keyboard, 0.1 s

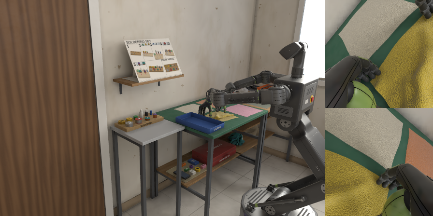R 486 689 2038, 10 99 -14, -55 17 82, 68, tips 15 4 125, 21 86 126, 4 88 125, -13 90 121, -27 91 108. L 348 690 1907, 6 99 -13, 47 -14 -87, 70, tips 15 -4 125, 21 -89 125, 4 -90 125, -13 -89 121, -28 -92 108. Base. Camera 711, 0 31 95, 100 0 0

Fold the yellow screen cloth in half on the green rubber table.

R> z9 L> z4
